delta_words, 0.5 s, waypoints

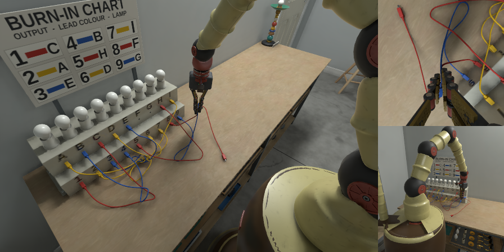R 55 555 684, -1 100 2, -100 -1 1, 3. Base. Camera 688, 2 70 72, 100 -2 0

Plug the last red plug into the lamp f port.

R left 124 up 14 near 49 ccw 38 tipright 1 close 3 B500500500
